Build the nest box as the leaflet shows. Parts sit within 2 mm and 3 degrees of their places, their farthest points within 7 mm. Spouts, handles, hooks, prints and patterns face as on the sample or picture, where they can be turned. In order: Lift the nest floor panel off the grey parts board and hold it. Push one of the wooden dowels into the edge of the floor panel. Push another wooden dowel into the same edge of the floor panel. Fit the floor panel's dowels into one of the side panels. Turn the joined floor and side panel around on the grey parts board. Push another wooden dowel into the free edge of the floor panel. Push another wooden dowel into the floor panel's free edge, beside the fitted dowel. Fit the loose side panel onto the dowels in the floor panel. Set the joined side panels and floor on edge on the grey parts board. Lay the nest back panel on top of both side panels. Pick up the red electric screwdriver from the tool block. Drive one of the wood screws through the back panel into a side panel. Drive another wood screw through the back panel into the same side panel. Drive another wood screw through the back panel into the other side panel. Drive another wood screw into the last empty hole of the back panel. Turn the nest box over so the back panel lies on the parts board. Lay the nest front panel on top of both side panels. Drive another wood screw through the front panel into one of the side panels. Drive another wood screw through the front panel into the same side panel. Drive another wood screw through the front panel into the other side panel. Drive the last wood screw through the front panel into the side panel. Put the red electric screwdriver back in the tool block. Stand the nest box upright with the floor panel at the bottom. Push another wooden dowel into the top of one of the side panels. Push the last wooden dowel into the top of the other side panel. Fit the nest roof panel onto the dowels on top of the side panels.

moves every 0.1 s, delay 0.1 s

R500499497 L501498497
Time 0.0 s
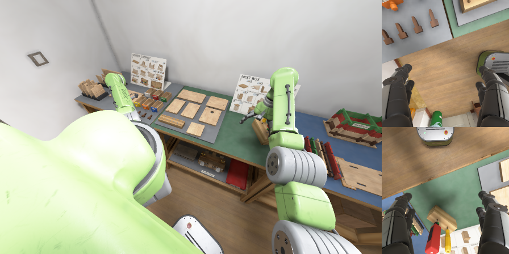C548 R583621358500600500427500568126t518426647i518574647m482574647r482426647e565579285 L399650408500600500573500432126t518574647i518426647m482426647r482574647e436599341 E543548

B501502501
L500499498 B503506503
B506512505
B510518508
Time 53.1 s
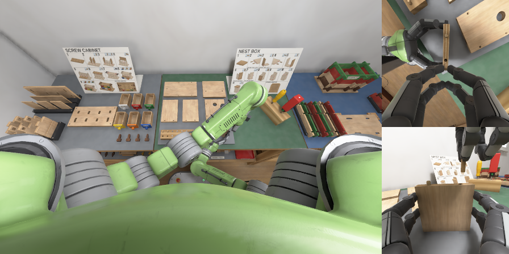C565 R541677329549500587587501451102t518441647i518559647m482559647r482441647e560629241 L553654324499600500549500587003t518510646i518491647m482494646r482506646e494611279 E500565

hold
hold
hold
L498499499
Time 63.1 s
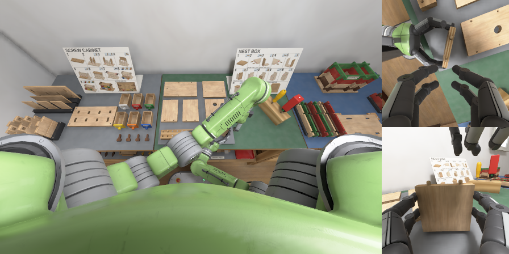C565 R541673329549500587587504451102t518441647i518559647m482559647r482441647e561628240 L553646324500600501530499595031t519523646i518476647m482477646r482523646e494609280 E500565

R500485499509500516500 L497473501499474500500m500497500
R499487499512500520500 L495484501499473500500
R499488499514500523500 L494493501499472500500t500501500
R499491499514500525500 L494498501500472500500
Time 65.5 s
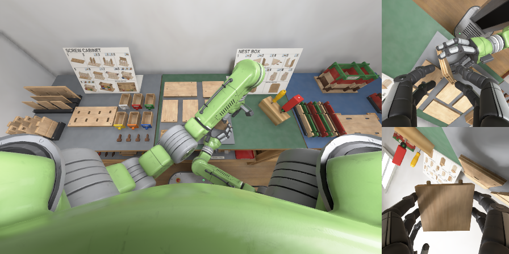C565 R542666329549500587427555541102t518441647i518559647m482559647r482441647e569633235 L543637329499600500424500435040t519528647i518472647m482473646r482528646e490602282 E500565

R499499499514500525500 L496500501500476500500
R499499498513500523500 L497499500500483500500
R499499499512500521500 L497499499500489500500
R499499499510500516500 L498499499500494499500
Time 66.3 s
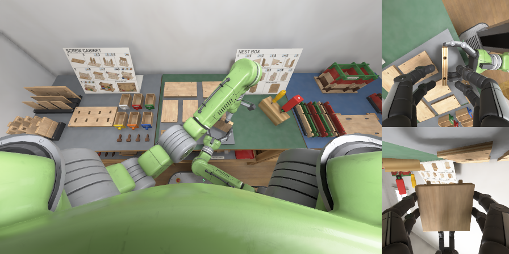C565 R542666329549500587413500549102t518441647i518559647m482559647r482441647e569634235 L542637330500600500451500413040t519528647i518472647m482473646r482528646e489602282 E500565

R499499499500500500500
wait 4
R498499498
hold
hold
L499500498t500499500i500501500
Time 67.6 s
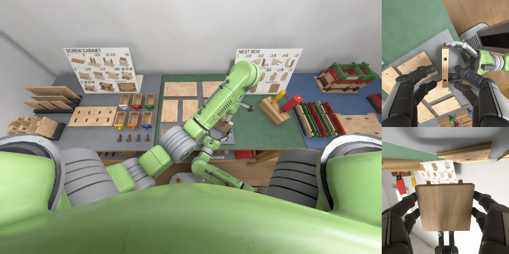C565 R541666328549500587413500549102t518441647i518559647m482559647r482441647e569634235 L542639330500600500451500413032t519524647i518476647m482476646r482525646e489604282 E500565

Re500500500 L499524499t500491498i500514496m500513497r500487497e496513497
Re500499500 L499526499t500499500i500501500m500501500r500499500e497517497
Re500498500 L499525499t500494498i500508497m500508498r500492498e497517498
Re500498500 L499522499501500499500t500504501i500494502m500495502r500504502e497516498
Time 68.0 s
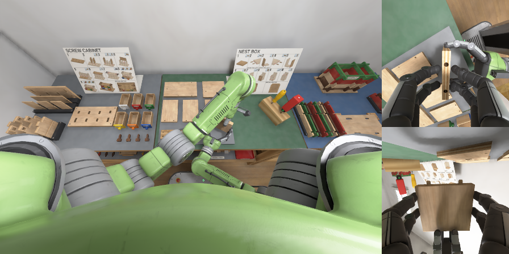C565 R541665328549500587413500549102t518441647i518559647m482559647r482441647e569633235 L542650330500600500451500413020t519519646i518483645m482482645r482519645e488608281 E500565

Re500498500 L499518499e497512498
L499514499
L499508499m500498500
L499504499i500499500
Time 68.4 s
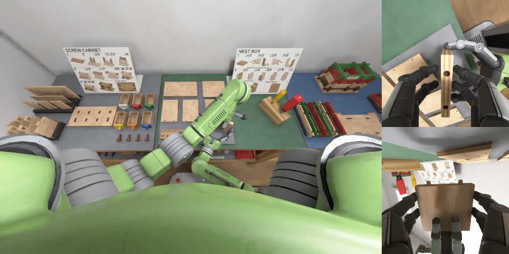C565 R541665328549500587413500549102t518441647i518559647m482559647r482441647e569633235 L542657330500600501451501413027t519522647i518479647m482478647r482522647e487613280 E500565

hold
L499500499
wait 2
Lt500497500i500503500m500502500r500496500
Lt500495500i500505500m500504500r500494500
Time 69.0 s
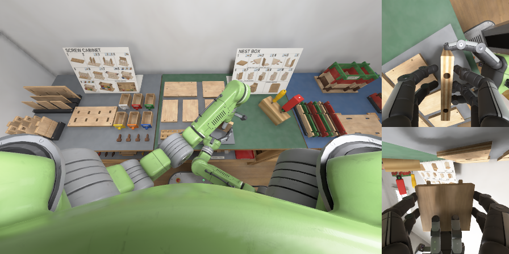C565 R541665328549500587413500549102t518441647i518559647m482559647r482441647e569633235 L542658330501600501451501413028t519522647i518478647m482478646r482522647e486614280 E500565

Lt500495500i500505500m500504500
Lt500495500i500506500m500504500r500494500
Lt500495500i500506500m500504500r500494500
Lt500495500i500506500m500504500r500494500
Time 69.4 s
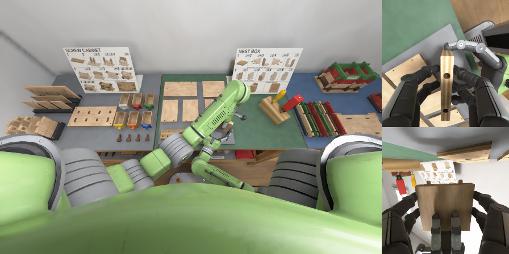C565 R541665328549500587413500549102t518441647i518559647m482559647r482441647e569633235 L542658330500600501451501413016t519516647i518484647m482482646r482516647e487614280 E500565

Lt499500500i500506500m500504500r500499499
Li500501499m500504500
Lt500501499m500505500
Li500500499m500505500
Ri499433483m499432483r499574480 Lt501491497i500512496m500510496r500488496
Ri499433483m499432483r499574480 Lt500476489i500533482m500530482r500467482
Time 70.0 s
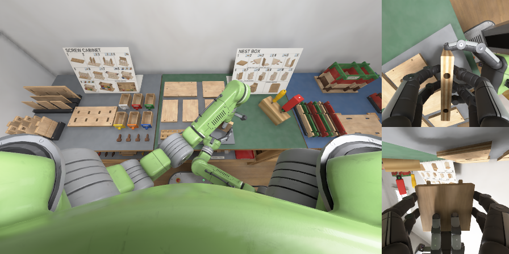C565 R541665328549500587413500549102t518441647i518559647m482559647r482441647e569633235 L542658330500600501451501413013t518516646i518486647m482487647r482516647e487614280 E500565

Ri499433483m499432483r499574480 Lt500464478i500547464m500545464r500452464
Ri499433483m499432483r499574480 Lt500462474i500550457m500548458r500449457
Ri499433483m499432483r499574480 Lr500450458
Ri499433483m499432483r499574480 Lr500451459
Ri499433483m499432483r499574480 L499499499t500464475
Ri499433483m499432483r499574480
Ri499433483m499432483r499574480
Rt500535499i499447492m499446492r499559491
Rt500512501i500481501m500481501r500521501
Rt500499500i500501500m500501500r500499500
Rt500499500i500501500m500501500r500499500
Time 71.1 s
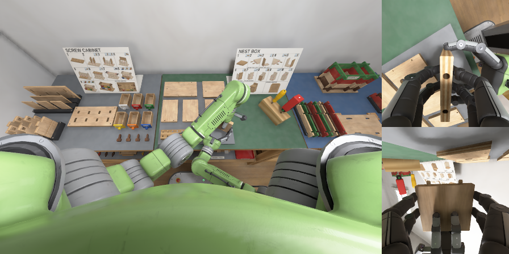C565 R541665328549500587413500549103t518440647i518559647m482559647r482441647e569633235 L542658330501600501451501413007t519512645i518489646m482489646r482513646e486614280 E500565

Rt500498500i500501500m500501500r500499500
Rt500498500i500501501m500501501r500499501
Rt500494500i500505501m500505501r500495501
Rt500490499i500511500m500511500r500489500
Rt500490500i500511500m500510500r500489500
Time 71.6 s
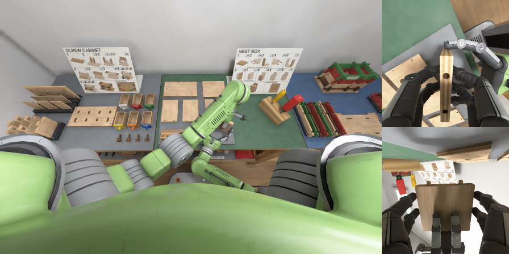C565 R541665328549500587413500549112t518436647i518563647m482564647r482437647e569633235 L542658330501600501451501413007t519512645i518489646m482489646r482513646e486614280 E500565

Rt500494500i500506500r500494500
Rr500499500
hold
hold
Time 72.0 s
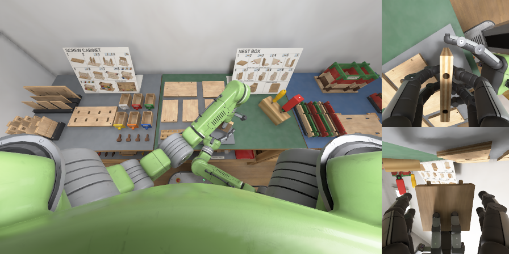C565 R541665328549500587413500549126t518426647i518574647m482574647r482427647e569633235 L542658330500600501451501413007t519512645i518489646m482489646r482513646e486614280 E500565

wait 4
R498500497
R496500494
R494499490
R492499486
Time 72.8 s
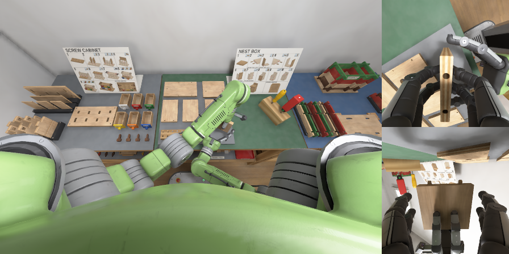C565 R541665327549500587413500549126t518426647i518573647m482574647r482427647e569633236 L542658330500600501451501413007t519512645i518489646m482489646r482513646e486614280 E500565

R491499484
R491499485
R493499489 Li501550456m501548458r501451460
R495499493
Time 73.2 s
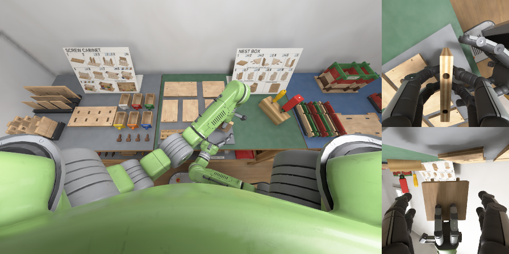C565 R537665321549500587413500549126t518426647i518573647m482574647r482427647e571632239 L542658330500600501451501413007t519512645i518489646m482489646r482513646e486614280 E500565

R497499496
hold
hold
Rt500503500i500498500m500497500r500502500 L499498504
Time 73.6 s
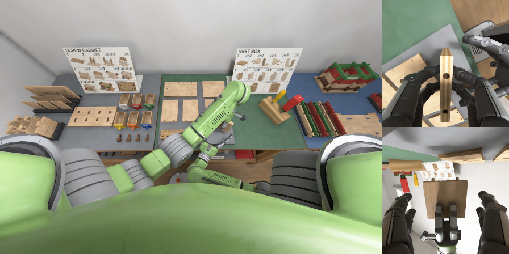C565 R537665320549500587413500549126t518426647i518573647m482574647r482427647e571632240 L542658330501600501451501413007t519512645i518489646m482489646r482513646e486614280 E500565

Rt500508500i500492500m500492500r500508500 L499498511500502500500
Rt500512500i500489500m500489500r500511500 L499498521500504500500
R499499499500500499500t500511499i500490499m500489499r500510499 L497499529500507500500
R502498500498500496500t500508499i500490499m500490499r500510499 L489498533500512499500t499465476i501550456m501548458r501451460
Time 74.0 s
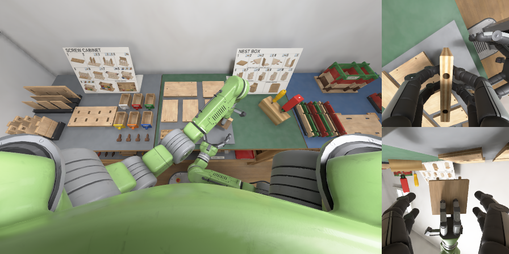C565 R537665320549500587413500549112t518436647i518564647m482564647r482436647e571632240 L542658337500600501447501415007t519512645i518489646m482489646r482513646e488613283 E500565

R505497500496500492500t500506500i500490500m500489500r500510500 L480498532500516499500
R510494500493500487500t500505500i500489500m500488500r500512500 L470499526501521500500
R514492501490500482500t500506500i500488500m500488500r500512500 L464500519501525500500
R517491501488500478500t500507500i500489500m500488500r500511500 L466501511500527500500
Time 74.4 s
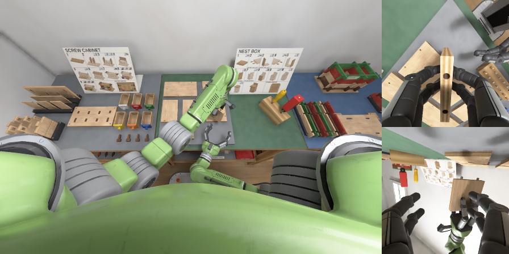C565 R540663320549500587414517548092t518444646i518552647m482551647r482449647e573631238 L532658350501600500426501432007t518513646i518489646m482489646r482513646e486609290 E500565

R519490501486500476500t500508500i500489500m500488500r500512500 L471501505500528500500
R520489502486500475500t500508500i500488500m500488500r500512500 L478501500501528500500
R520490502486500475500t500509500i500488500m500488500r500512500 L484502497501527500500
R518491502486500475500t500509500i500488500m500489500r500511500 L487502495500527501500
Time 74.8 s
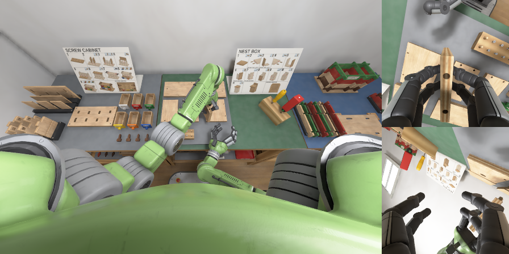C565 R549659322549501587428556540069t518454646i518538647m482537647r482463647e578627231 L522659352502600500405502468007t518513646i518489646m482489646r482513646e479610289 E500565

R517492501486500475500t500509500i500495500m500495500r500505500 L488502494500528501500
R515492501487500475500t500512500i500495500m500496500r500505500 L488502495500528500500
R513492501487500475500t500508501i500499500m500499500r500501500 L488501495500528500500
R511493501486500475500t500509499i500482496m500483496r500517496e498496491 L488501494500527500500e493495493
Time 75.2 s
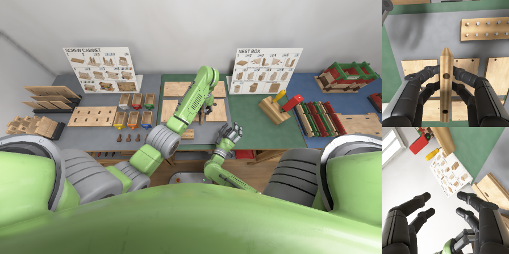C565 R557656323549501587455586525048t518466647i518530647m482529647r482471647e579623224 L516660351501600500401501510007t518513646i518489646m482489646r482513646e475611287 E500565

R511494500486500475500t500501500i500498500m500499500r500501500 L488502494500527500500
R511494500486499475500t500507498i500492498m500493498r500508498 L488502495500528500500
R511494501486499475500t500501500i500507501m500507501r500493501 L488502494500528501500
R511494501487500475500m500505501r500495501 L487501494501527501500
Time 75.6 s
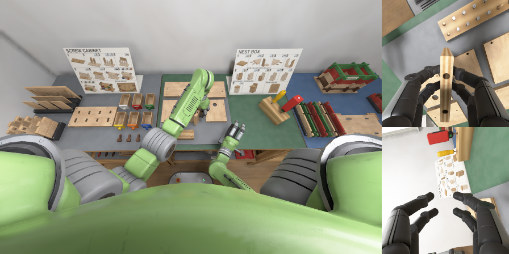C565 R562654324548501587491600504034t518473646i518522646m482523645r482478645e577620217 L512662349501600499413501550007t518513646i518489646m482489646r482513646e472610284 E500565

R511494500487500475500 L487502495501527500500
R510494500486500475500 L488502495500528500500
R509494501486500475500 L488501494500528500500
R508495501486500475500 L488502494500527500500
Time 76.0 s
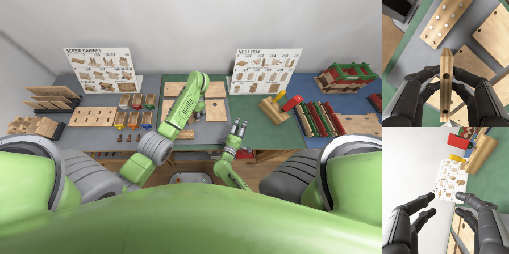C565 R567652325549501587529594483039t518472646i518528646m482528647r482472647e573619211 L507663347500600500441501581007t518513646i518489646m482489646r482513646e469610281 E500565

R507496500486500475500 L488502495500527500500
R505497499486500475500 L488502495500527500500
R503497499486500475500 L489503495500525500500
R502498500486500475500 L491506496500520500500
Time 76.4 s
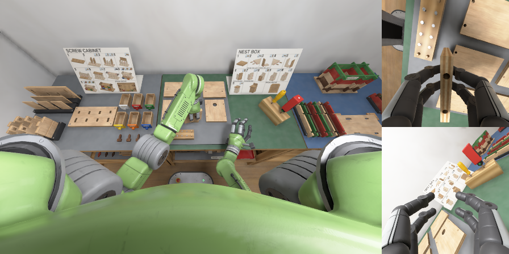C565 R570650325549501587561571465040t518472646i518528646m482528647r482472647e569619207 L502665345501600499478501598007t518513646i518489646m482489646r482513646e466609277 E500565

R502498500487500475500 L493508497500515500500
R502498500487500476500 L496509497500509500500
R502498500486500475500 L498510498500504500500
R503498499486500475500 L499507499
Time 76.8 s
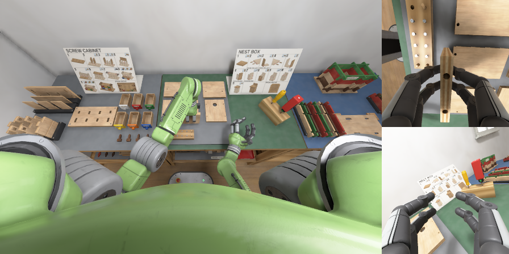C565 R571650325549500587581535454040t518472646i518528646m482528647r482472647e567619205 L499668344500600499498501600007t518513646i518489646m482489646r482513646e465610275 E500565

R503498499486500476500 L500504500501500500500
R502498500487500478500
R501498499490500481500
R500498499493500487500 L499499499
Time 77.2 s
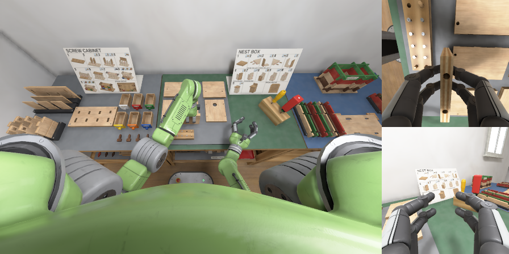C565 R573649326549500587587495451040t518472646i518528646m482528647r482472647e565619204 L499670344500600500498500600007t518513646i518489646m482489646r482513646e465612275 E500565

R500499499495500492500
R500500499498500496500
R500500499e500518492 Lt500465477i501550455m501548457r501451461
Re501518492
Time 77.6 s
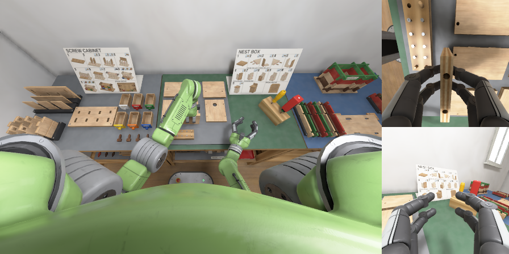C565 R573649326549500587586483451040t518472646i518528646m482528647r482472647e565619204 L499670344500600500498500600007t518513646i518489646m482489646r482513646e465612275 E500565

Re501517492
Re501517492
Re501517492
Re501517492
Re501517492
Re501517492
Re501517492
Re501517492
Re501517492 L500499499
Re501517492
Re501517492
Re501517492
Re501517492
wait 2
L499500503
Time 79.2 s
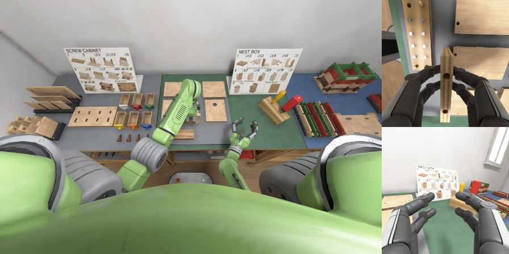C565 R573649326549500587586483451040t518472646i518528646m482528647r482472647e565619204 L499670344500600500498500600007t518513646i518489646m482489645r482513646e465612275 E500565

L499500507
L499501511
L498501513500500501500
L498502511
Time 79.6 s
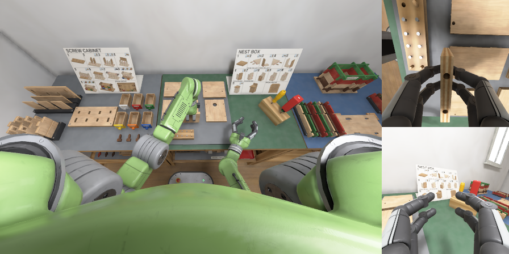C565 R573649326549500587586483451040t518472646i518528646m482528647r482472647e565619204 L499671348500600499498501600007t518513646i518489646m482489645r482513646e465611278 E500565

L499503508
L499504503
L499504500
L499505499
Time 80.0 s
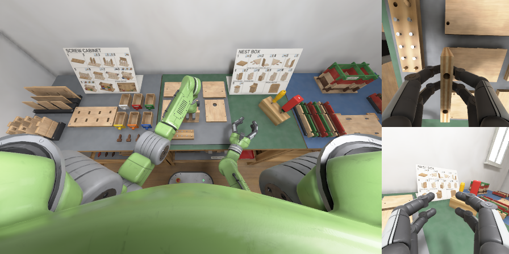C565 R573649325549500587586483451040t518472646i518528646m482528647r482472647e564619204 L499673350499600499498501600007t518513646i518489646m482489645r482513646e466611281 E500565

L499508499
L499512498
L499516498
L499516498
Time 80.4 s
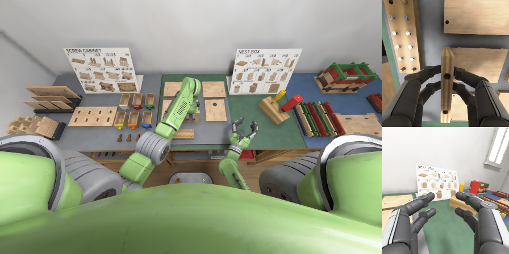C565 R573649326549500587586483451040t518472646i518528646m482528647r482472647e564619204 L499675352499600500498500600007t518513646i518489645m482489645r482513646e467612282 E500565

L499519497t501463474i500549459m500547460r500451459
L499521497
L499522498
hold
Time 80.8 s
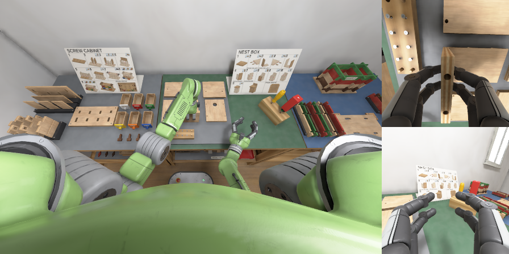C565 R573649326549500587586483451040t518472646i518528646m482528647r482472647e565619206 L500676353500600502498498600007t519512645i518489645m482489645r482512645e467613283 E500565

L498522497
hold
hold
hold
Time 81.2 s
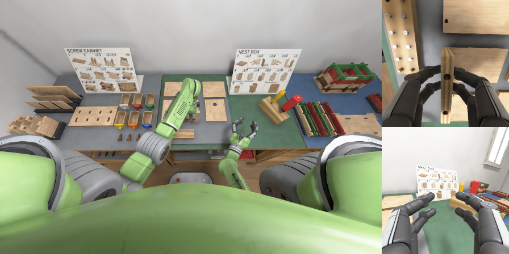C565 R573649326549500587586483451040t518472646i518528646m482528647r482472647e565619206 L500676353500600502498498600007t519512645i518489645m482489645r482512645e467613284 E500565

hold
L498520497
L499518497498500500500
L499514498
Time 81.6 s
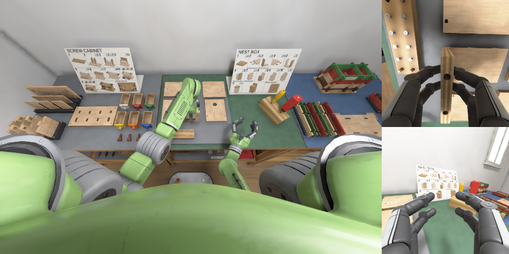C565 R573649326549500587586483451040t518472646i518528646m482528647r482472647e565619206 L499676353500600502498498600007t519512645i518489645m482489645r482512645e467613283 E500565

L499509498499500500500
L499503499
L500497499
L500489499500500500500
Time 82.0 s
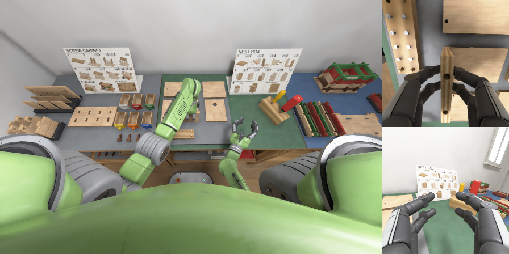C565 R573649326549500587586483451040t518472646i518528646m482528647r482472647e565619204 L499675351500600501499499600007t519512645i518489645m482489645r482512645e466613281 E500565

L500481499501500500500
L500476499
L500474498501502500500
L502474496501506500500
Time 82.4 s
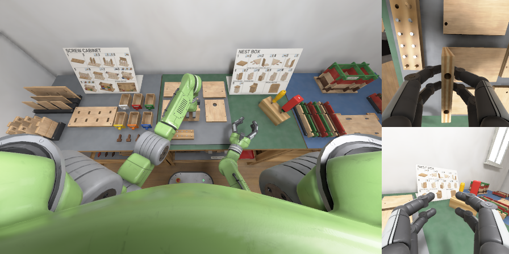C565 R573649325549500587586483451040t518472646i518528646m482528647r482472647e565619204 L499668351500600501499499600007t519512645i518489645m482489645r482513645e467610281 E500565

L505477495500510500500
L508482493500514500500
L510487491500518500500
L511492489500521500500
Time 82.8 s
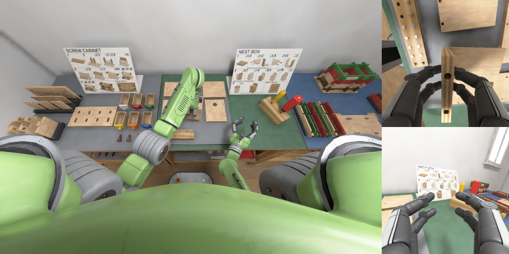C565 R573649326549500587586483451040t518472646i518528646m482528647r482472647e565619204 L502659349500600501517499599007t519512645i518489645m482489645r482513645e467606280 E500565

L511496489500522500500
L511497489501522500500
L511497489501521500500
L511498489500521499500e503502496
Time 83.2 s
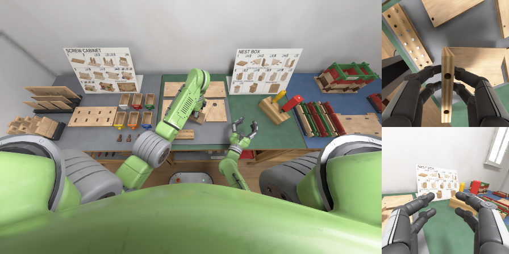C565 R573649326549500587586483451040t518472646i518528646m482528647r482472647e564619204 L507657344500600501548499588007t519512645i518489645m482489645r482513645e468604278 E500565

Re500501499 L511499489500522499500e503507497
L512499489501522500500e503505496
L512499489501521500500
L511500489500521499500
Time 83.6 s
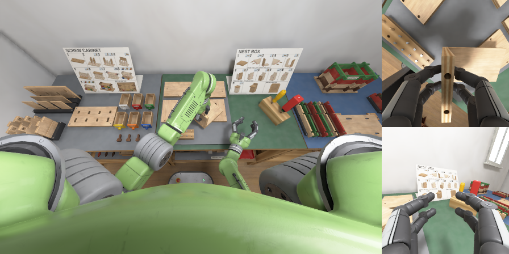C565 R573649326549500587586483451040t518472646i518528646m482528647r482472647e565619204 L513657340500600501574499568007t519512645i518489645m482489645r482513645e470605276 E500565

L511501489500522499500
Re500499500 L511503489500522499500e503506497
L511506489500521500500
L511509490501521499500
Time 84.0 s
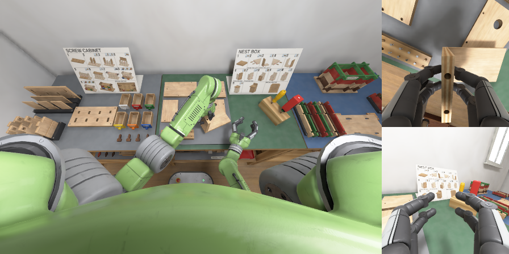C565 R573649326549500587586483451040t518472646i518528646m482528647r482472647e564619204 L518659336500600500592500540007t519512645i518489645m482489645r482513645e471606275 E500565

L511511490501521499500
L510514490500519499500
R499499499 L508517491500516499500
L505517494500512499500
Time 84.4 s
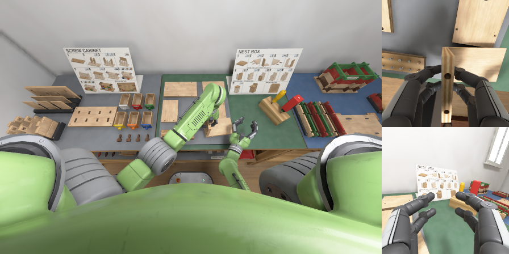C565 R573649326549500587586483451040t518472646i518528646m482528647r482472647e564619204 L523665332500600500599500511007t519512645i518489645m482489645r482513645e472608273 E500565

L502516496501507499500
L501513498501503499500
L499511499
L499507500
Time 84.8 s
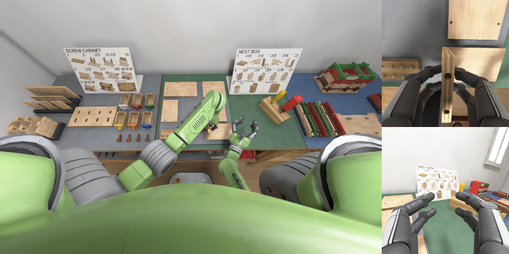C565 R573649326549500587586483451040t518472646i518528646m482528647r482472647e564619204 L524672331500600501600500501007t519512645i518489645m482489645r482513645e473611272 E500565

L499505499
L499503499
L499502499
hold
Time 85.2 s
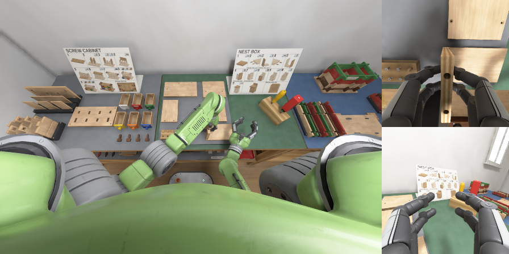C565 R573649326549500587586483451040t518472646i518528646m482528647r482472647e564619204 L524675330501600501600499501007t519512645i518489645m482489645r482513645e473612272 E500565

L499499499500500500500
hold
hold
hold
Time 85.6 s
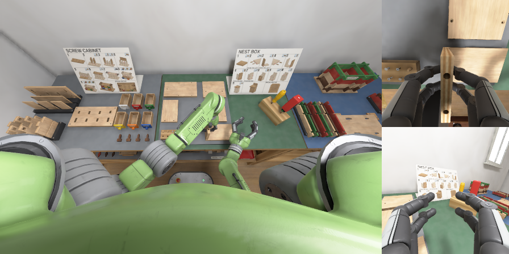C565 R573649326549500587586483451040t518472646i518528646m482528647r482472647e564619204 L524675330501600501600499501007t519512645i518489645m482489645r482513645e472613272 E500565

hold
hold
hold
hold
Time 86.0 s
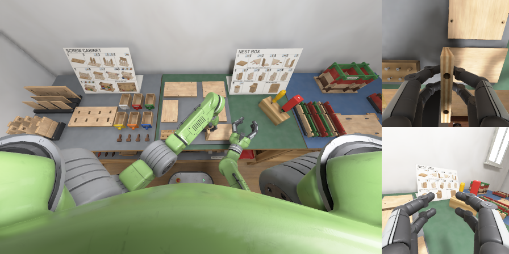C565 R573649326549500587586483451040t518472646i518528646m482528647r482472647e564619204 L524675330501600501600499501007t519512645i518489645m482489645r482513645e472613272 E500565

hold
hold
hold
hold
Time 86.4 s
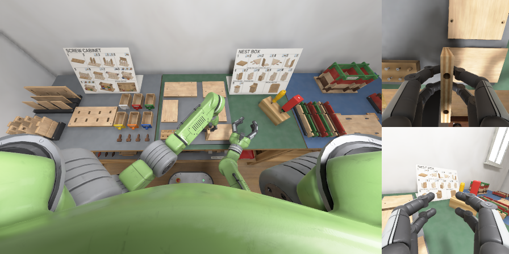C565 R573649326549500587586483451040t518472646i518528646m482528647r482472647e564619204 L524675330501600501600499501007t519512645i518489645m482489645r482513645e472613272 E500565

L499500500t500468480i500545466m500542469r500456467
Lt500486494i500522490m500521491r500478490
Lt500501500i500500501m500501500r500500501
Li500499500m500499500r500501500
